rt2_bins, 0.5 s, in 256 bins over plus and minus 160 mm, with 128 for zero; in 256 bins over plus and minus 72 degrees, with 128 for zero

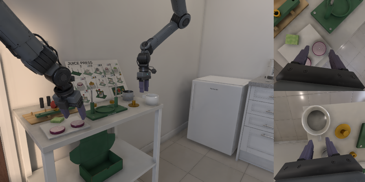R 231 -304 82, -4 0 -100, -11 99 0, 42. L 173 204 62, 24 -35 -90, -82 -57 0, 67. Base. Camera -475 495 334, 68 -70 -24, -72 -70 1

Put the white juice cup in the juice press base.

0 127 127 95 128 128 127 141 128 128 128 128 128 128 73 128 128 128
